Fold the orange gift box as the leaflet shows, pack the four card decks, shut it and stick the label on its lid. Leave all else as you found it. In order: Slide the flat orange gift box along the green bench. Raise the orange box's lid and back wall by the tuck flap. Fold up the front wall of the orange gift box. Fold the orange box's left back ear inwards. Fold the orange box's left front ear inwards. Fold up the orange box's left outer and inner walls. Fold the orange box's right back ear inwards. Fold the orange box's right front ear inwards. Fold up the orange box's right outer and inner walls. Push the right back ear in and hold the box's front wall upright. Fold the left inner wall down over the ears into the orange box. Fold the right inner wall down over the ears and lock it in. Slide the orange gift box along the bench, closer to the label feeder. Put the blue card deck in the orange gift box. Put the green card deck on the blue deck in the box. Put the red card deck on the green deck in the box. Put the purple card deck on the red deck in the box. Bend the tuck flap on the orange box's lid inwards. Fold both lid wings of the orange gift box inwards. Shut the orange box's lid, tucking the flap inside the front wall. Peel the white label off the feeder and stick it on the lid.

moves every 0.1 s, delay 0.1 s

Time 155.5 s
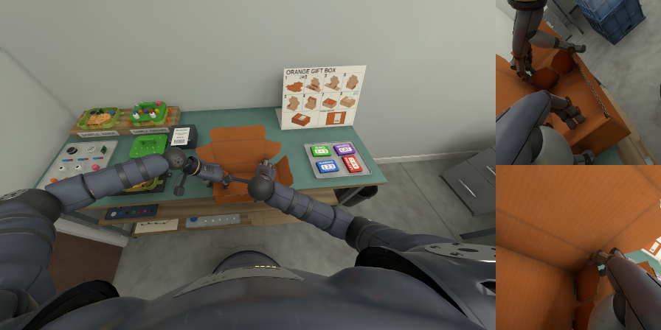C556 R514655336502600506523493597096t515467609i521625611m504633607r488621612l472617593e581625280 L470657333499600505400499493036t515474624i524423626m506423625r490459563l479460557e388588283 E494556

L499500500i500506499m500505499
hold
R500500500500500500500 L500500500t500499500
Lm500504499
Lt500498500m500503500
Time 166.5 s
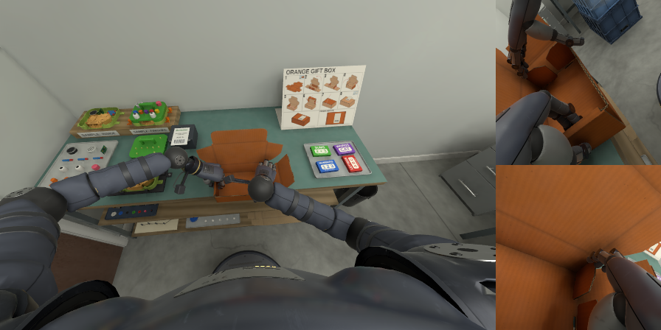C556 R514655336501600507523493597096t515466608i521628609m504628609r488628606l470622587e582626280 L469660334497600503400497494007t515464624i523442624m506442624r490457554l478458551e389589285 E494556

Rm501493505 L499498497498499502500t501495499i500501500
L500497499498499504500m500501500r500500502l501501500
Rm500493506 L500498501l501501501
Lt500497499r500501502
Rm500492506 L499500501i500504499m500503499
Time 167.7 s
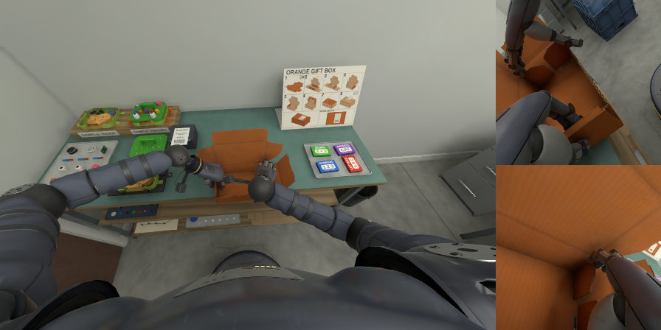C556 R514655336501600507523492597096t515466608i521628609m504628610r488628606l470622587e582626280 L469658333493600501400493493004t516461624i523442625m506442624r490458557l478459552e389588286 E494556

Lt504474487l500499499
R501508499 L499500500500500499500
Rt500501501 L499501500500500493500
L497501500500500487500
L496501501501500485500
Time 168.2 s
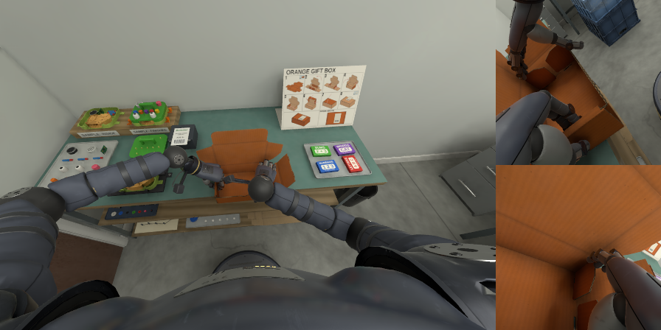C556 R514655336501600507523493597096t515466608i521628609m504628610r488628606l470622587e582626280 L469659333504600501400504494004t515461623i523442625m505443624r490456556l478458551e387589282 E494556

Rt501500501 L496501501502500484500
L496501501501499484500
L495502502501499484500e497512484
L495503502501499485500
L496503502500499487500
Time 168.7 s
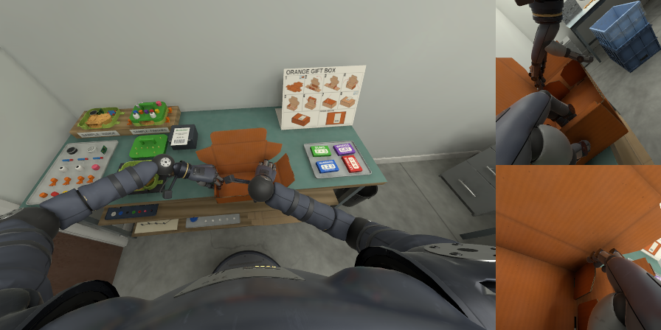C556 R514655336501600507523493597096t516466609i521628609m505629610r488628606l470622587e582626280 L468659333531595505405531495004t516461623i523442625m505443625r490456557l478458551e385595274 E494556

Rm499491505 L497503502499499489500
Rt499500500 L497503501499499491500
Rt499500499 Lt503474488i498517492m500514491
L499502502499499497500
Rm500490505
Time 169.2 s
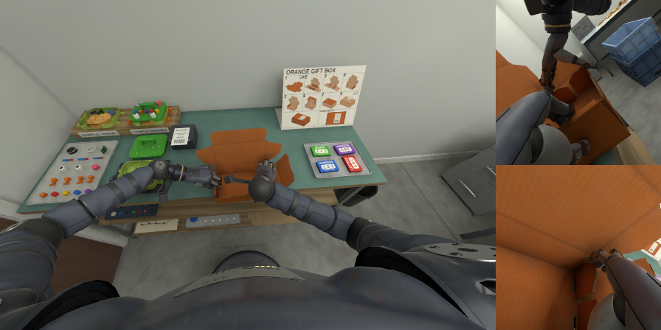C556 R514655336501600507523493597096t515465608i521628609m504629610r488628606l470622587e582626280 L468659333541591506409541495004t516461623i524442625m504443625r490456558l478458551e386599271 E494556

L499502501
hold
hold
Lt502474489m502515491
hold
hold
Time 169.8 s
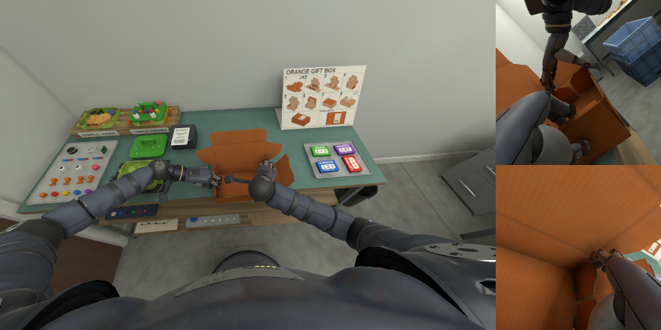C556 R514655336501600507523493597096t515466608i521628609m504628610r488628606l470622587e582626280 L468659333541591506409542495004t516462624i525442625m505443625r490456557l478458551e386599270 E494556

L501501500497500506500t501476490i496515493m500512492
L503501500497500514500t500481492i496513494m499510493
Rm501490506 L504502500497500517500t500484495i496512495m499509495
L504504500496500517500t500487496i497511496m499509495e503482522
L504507501496500517500t500489496m499508495e506484523
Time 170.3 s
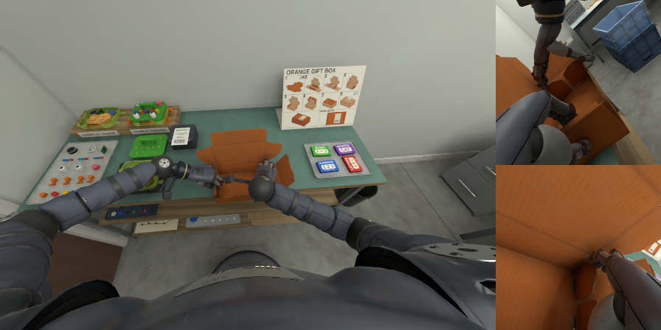C556 R514655336501600507523493597096t515466608i521628609m504628610r488628606l470622587e582626280 L469659333521598505403522493005t516462624i523442625m506443625r490457555l478458551e386592278 E494556

L503509501497501516500t500489496i498510496m499507496e508489521
L502511500497501512500t500489496i498508496m500505497e509496515
L500513501498500508500i499507497m500504498e508499510
L499515501499500505500i499506498m500503499
Rm500489505 L498516500t501486496i500502500m500501501
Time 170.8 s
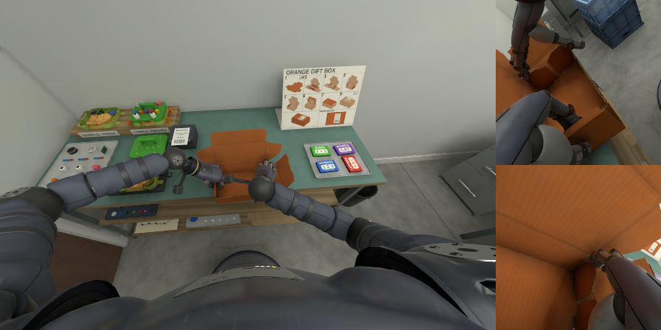C556 R514655336501600507523493597096t515466608i521628609m505629610r488628606l470622587e582626280 L469660334500600502400501493004t516464624i522445623m506445622r490456555l478458551e388588285 E494556

L498516500
Rm499488505 L498517500
hold
Rm499488506
hold
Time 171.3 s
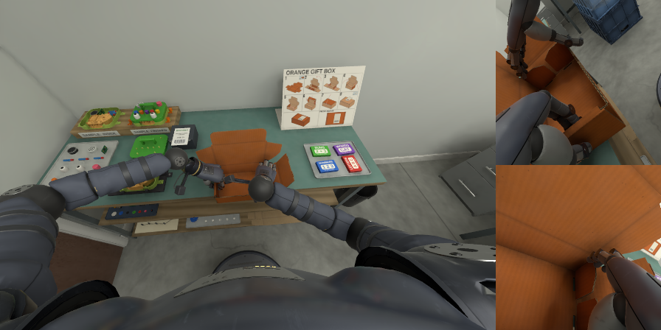C556 R514655337501600507523493597096t515466608i521628609m504629610r488628606l470622587e582626281 L469660334498600504400498493005t516464625i523444624m506444624r490457554l478458551e389588286 E494556

hold
Rm499488506 L498518499
L498519499
L497520499
L497520499
Rm499487506
L497520499
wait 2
L497521499
L497522499
Rm500486506 L497523499
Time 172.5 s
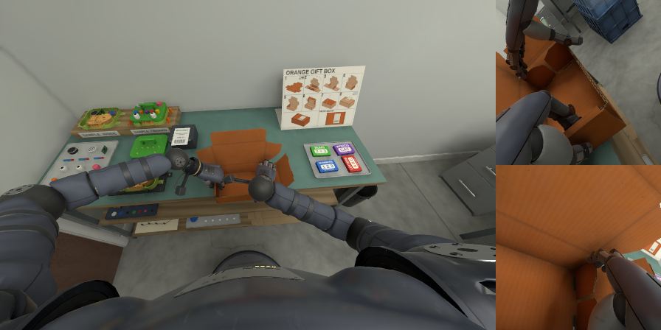C556 R514655337501600507522493597096t515466608i521628609m504629610r488628606l470622587e582626281 L469661335498600505400498493006t517465625i523445624m506445623r490457553l478458551e389588287 E494556

L497524499
hold
Rm499486506
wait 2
Rm499485506 L496514498t499486496i500501500m499500500
L496506498t499488496i501500500m500499500
L497502499t499490497
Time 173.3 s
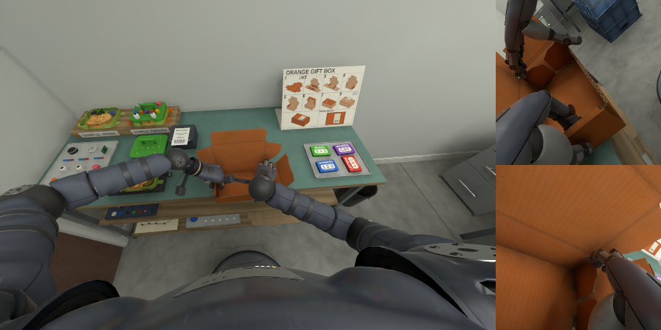C556 R514655336501600507522493597096t515466608i521628609m504627610r488628606l470622587e582626280 L469660334497600504400497494006t516465625i523443625m506444624r490457554l478458551e388587285 E494556

L498499499496499500500t500491497i500501499
R500508498495500501500 L499497500497499502500t500493498r500501502
Rm500488507 L500496500498500503500r500501502l501501501
Rm500489507 L501497501499500502500
Rm501489507 Lt501496499
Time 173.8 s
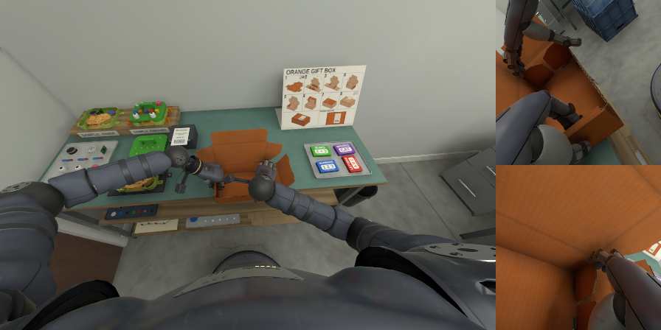C556 R514655336501600507523493597096t514466608i521628609m503627611r488628606l470622587e582626280 L469659333493600501400493493006t516463624i524441625m506442624r490457556l478459552e389586286 E494556

Lr500501502
R501509499m502489506
Ll501500501
Rm502490505 Lt502493498i499505499m499504499r500500502
Lt503484494i498510497m499508496
Lt504474488i497515494m499513493r500500501
Rm502491505 Lt504471486i497516493m499514492r500499499l500500499
Li497516493m499515492
Lr499499499l500499498
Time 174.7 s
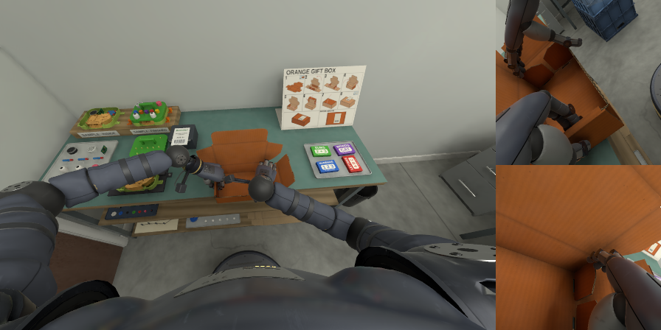C556 R514655336501600507523492597096t515466608i521628609m504627611r488628606l470622587e582626280 L469659333494600501400494493004t516461624i523442625m505443624r490458558l479459553e389586287 E494556

Rm501492505 Lm501514493r499500499
L499500501500500499500
L499501501500500493500
Rm501492504 L498502501500500487500
L496501501501500485500
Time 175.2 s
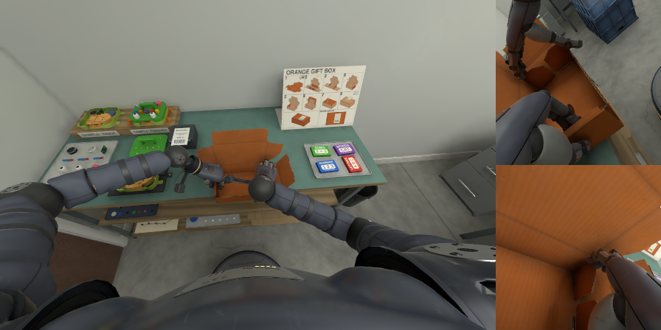C556 R514655336501600507523492597096t515466608i521628609m504627611r488628606l470622587e582626280 L469659333500600501400500494003t516462624i522443625m505444624r489457556l478458551e387588283 E494556

Rm501492504 L496501501501499484500
Rt501500501m501492505 L496501501501499483500
L496502501501499483500
Rt501501501 L496503501501499485500
L497503501500499487500e500512488
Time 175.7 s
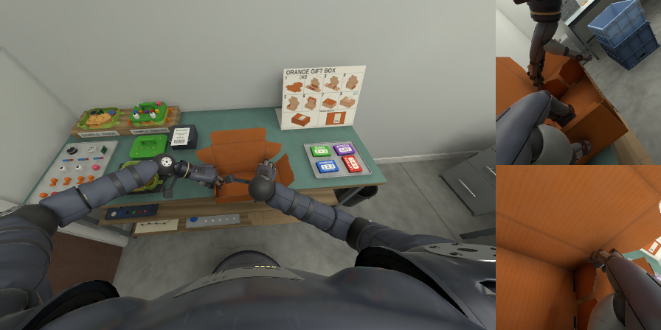C556 R514655336501600507523493597096t515465609i521628609m505629610r488628606l470622587e582626280 L468659333529596504405529495004t516462624i522443625m505443625r489456558l478458551e385595274 E494556

L497503501499499489500
L498503501499499491500m500515491
Rt499500500m500491505
hold
L499502502
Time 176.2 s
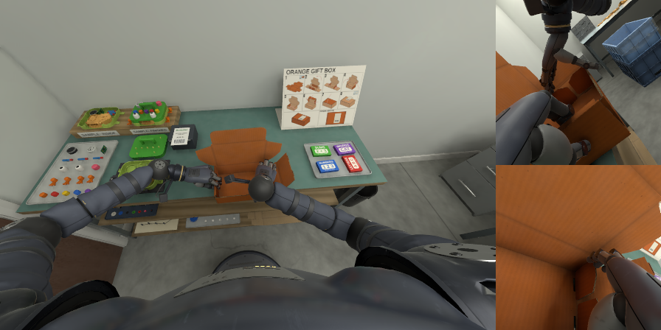C556 R514654336501600507523493597096t515466608i521628609m504629610r488628606l470622587e582626280 L468658333541591506409541495004t516462624i522442625m505443625r489456558l478458551e386598271 E494556

hold
Lt503472487i499517493m500516490
hold
L499502501498499499500t503475489i498514494m502514491
Rm500491505 L501502501498499506500t502479491i497512495m505512492
L502502501497500513500t501482494i498510496m503510494
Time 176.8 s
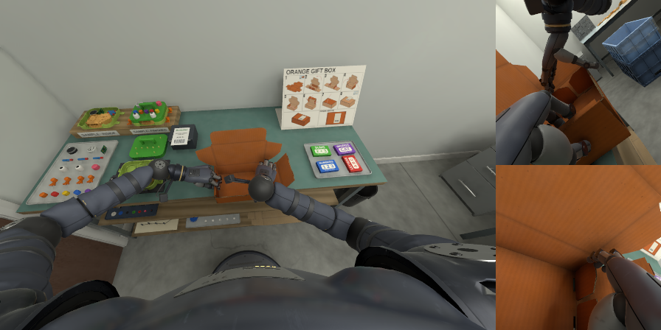C556 R514654336501600507523493597096t515466608i521628609m504628610r488628606l470622587e582626280 L468659333539592506408539495004t516462624i523442625m504443625r489456558l478458551e385596272 E494556

L503503501496500516500t500485495i499509496m500509494
L504505501496500517500t500487496i498510496m499509495
L503507501497500517500t500488496e506483523
L503509501497500516500i498508497m500508496
L502511501497500513500t500488496m500507496
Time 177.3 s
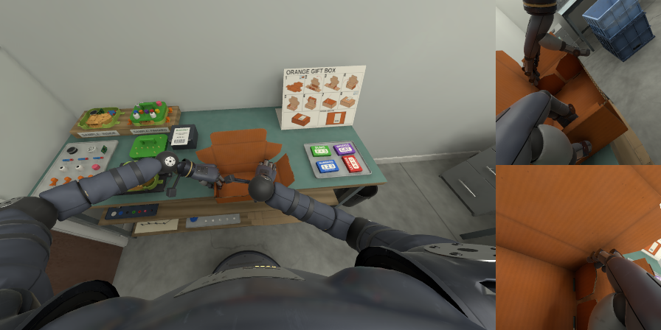C556 R514655336501600507523493597096t515466608i521628609m504628610r488628606l470622587e582626280 L469659333513599503401513494005t517463625i523443625m506443624r489457556l478458551e386589281 E494556

L500513501498500509500i500506498m500506497
L499515500t499488496m499505498
L498516500498500502500t499485495i500503499m500502501
L498516500
L498517500
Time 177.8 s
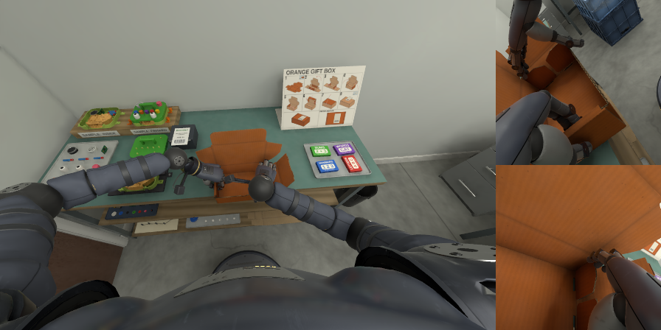C556 R514655337501600507523493597096t515466608i521628609m504629610r488628606l470622587e582626281 L469660334499600503400499493005t517464625i523444624m506445623r489457555l478458551e388586287 E494556

hold
hold
L497518499
Rm500490506 L497519499
L497520499
L497521499t499485495r500500501
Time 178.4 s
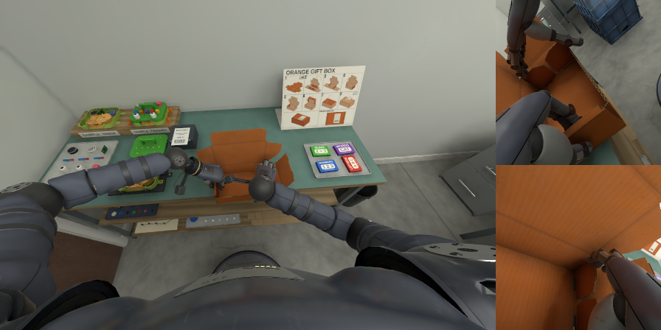C556 R514655337501600507522493597096t515466608i521628609m504629610r488628606l470622587e582626281 L469660335498600504400499493005t517464625i523444624m507445624r489457554l478458551e388586287 E494556

hold
Rm500489506 L497521499t499485495
Rm500488505
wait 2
L496521499
L496522499
L496523499
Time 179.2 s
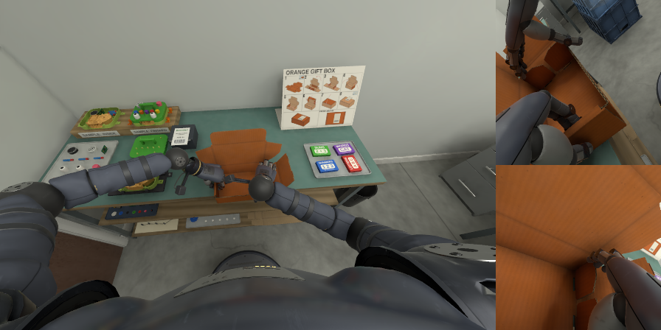C556 R514655337501600507522493597096t515466608i521628609m505629610r488628606l470622587e582626281 L469661335498600504400498494005t517465625i523445624m507446624r490457553l478458551e389586288 E494556

L496524499
hold
Rm499488506
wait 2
Rm499487506 L495514498t499486496i500501500m499500500
L496506498t498487496m500499500
Rm499487506 L497502499t499489497i500501500
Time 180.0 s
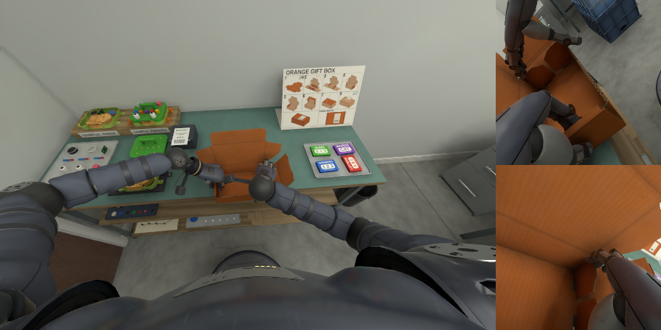C556 R514655336501600507522493597096t515466608i521628609m504627610r488628606l470622587e582626280 L469660334497600503400497494006t517465625i523444625m506444624r490457554l478458551e388586287 E494556

L498499499497499501500t499490497i500501500r500500502
Rm499490506 L499497500498499502500t499492497
Rm500490506 L500496500498499503500t500494498i499503499r500501502l500501501
hold
Lr500501502l501501501
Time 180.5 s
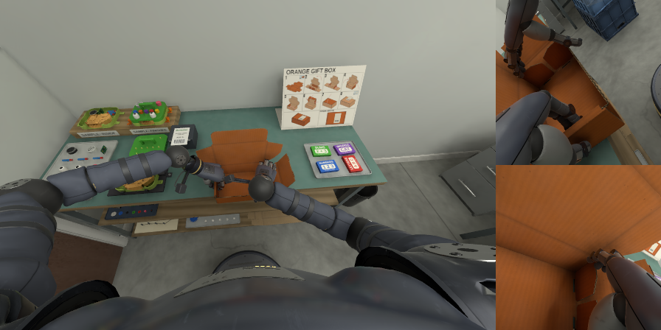C556 R514654336501600507523493597096t514466609i521628609m503627610r488628606l470622587e582626280 L469658333493600501400493493006t516463624i523441626m507442625r490457556l478459552e389584287 E494556

Rt501500500 Lt501495499
Rm501491506 Ll501500501
Lt501493498i499506498m499505498r500501502
Rm502491506 Lt502484494i498511496m499510495
Rm502491505 Lt504474488i497516493m499515492r500500501
Lt504471486i497518492m499516491r500499500l500500499
Lr500499499
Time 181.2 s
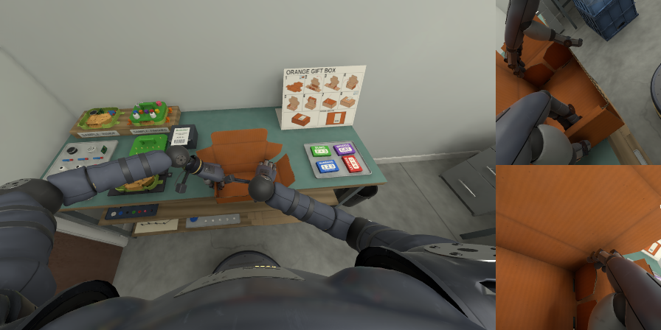C556 R514655336501600507523493597096t515466608i521628609m503627611r488628606l470622587e582626280 L469659333493600501400493493004t516461624i522442625m507443625r490458557l478459553e389585287 E494556

Rm502492505 Ll500499499
hold
L499500501499501499500
Rm502492504 L498500501500501493500
L497501500500500487500
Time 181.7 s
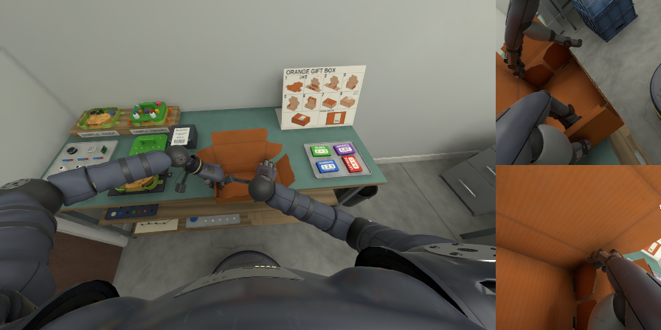C556 R514655336501600507523492597096t515466608i521628609m504627611r488628606l470622587e582626280 L469659333498600501400498494003t517461624i522442625m508443624r490457556l478458552e388585286 E494556

L496501500501500484500
Rm501492505 L496501501501499483500
L496501501501499483500
Rm500492505 L495502501501499483500e497514482
Rt500501500 L496503501500499485500
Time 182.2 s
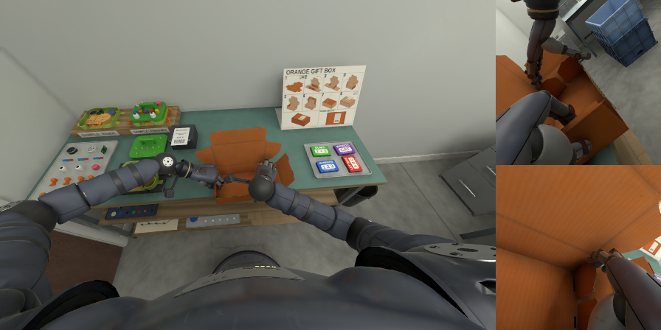C556 R514655336501600507523493597096t515465608i521628609m505629610r488628606l470622587e582626280 L469659333526596504404526495004t517462624i522443625m508444624r490456558l478458552e385592276 E494556

L496503502500499487500
L496503502500499489500
Rm500491505 L497503501499499491500
L498503501498499494500t504471486m497516490r500500498l500500499
hold
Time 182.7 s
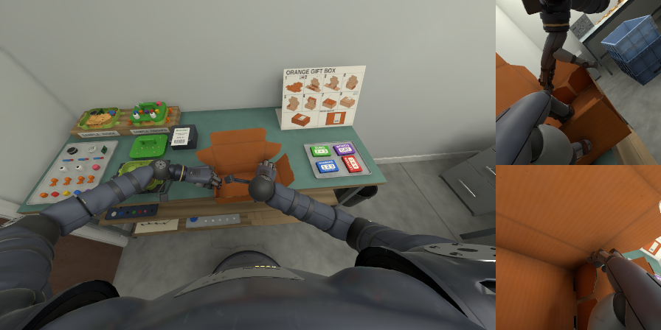C556 R514655336501600507523493597096t515465608i521628609m505629610r488628606l470622587e582626280 L468659333541591506409541495004t517462624i522442625m507443625r490456558l478458551e385597272 E494556

Rm500491505
Lm500515491
hold
Rt499501501m499491505
L499502502499499499500t504474489i499515494m504512494l501500500
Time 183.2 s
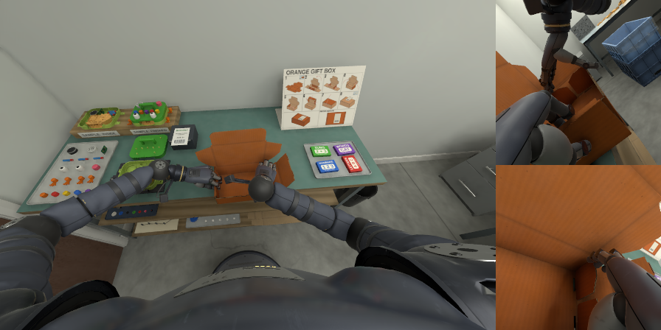C556 R514655336501600507523493597096t515466608i521628609m504628610r488628606l470622587e582626280 L468659333541591506409541495004t517462624i522442625m501443625r490455558l478458551e386597272 E494556

L500502502498499506500t503478492i499513495m505510495
L502501502497500513500t502482493i499511495m504509495
Rt501500500m500491505 L503502501496500516500t501485495i498510496r500501499
L503504501496499516500t500487495r500501499
L503507501497500516500t499488496e505483522
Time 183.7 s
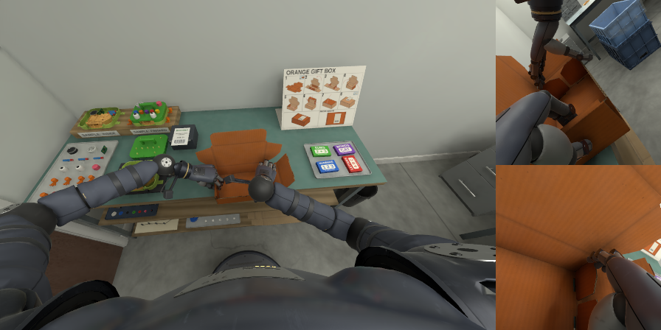C556 R514655336501600507522493597096t515466608i521628609m504628610r488628606l470622587e582626280 L469659333518598504402519493005t518462625i523442625m507443624r490456555l478458551e385590279 E494556

L503509501497500516500m499508496
L501511501497500513500t499488496i499508497m499507497
L500513501498500508500m499505498
L499515500499500504500t499485495i499505499m500503500
L498515500i499504499
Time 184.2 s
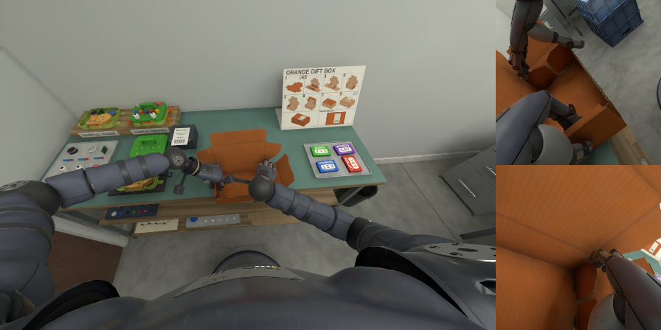C556 R514655336501600507522493597096t515466608i521628609m504629610r488628606l470622587e582626281 L469660334500600502400500493004t518464625i523444624m506445623r490456555l478458550e388585287 E494556

L498516500498501501500t499485495
L498517500
hold
Rm500490506
hold
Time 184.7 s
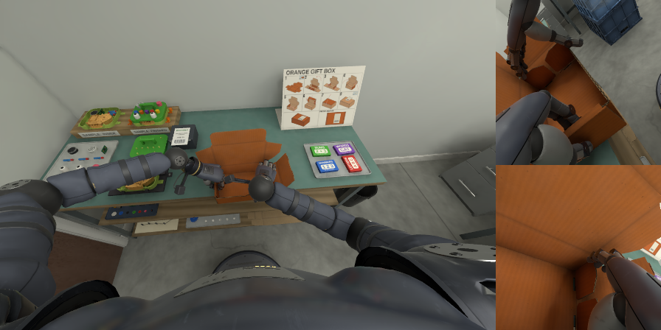C556 R514655337501600507522493597096t515466608i521628609m504629610r488628606l470622587e582626281 L469660334499600503400499494004t518464625i523444625m506445624r490457554l478458550e388585288 E494556

hold
L497518500
Rm500489506 L497519500
Rm500489505 L497520500
L497521500
Rm499488505
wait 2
L497521499
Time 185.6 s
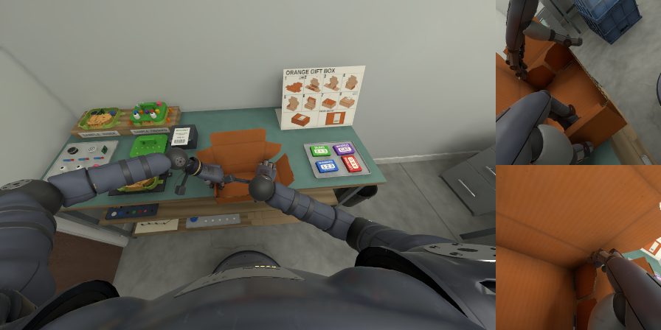C556 R514655337501600507522493597096t515466608i521628609m505629610r488628606l470622587e582626281 L469661335498600504400498494005t518465625i523445624m506445624r490457553l478458550e388585288 E494556

L497522499
L496523499
L496524499
Rm498488506
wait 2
Rm498487506 L496515499t498485495i500502499m500501499
L496508499t498487496m499500500
L497504499496499500500i500502499
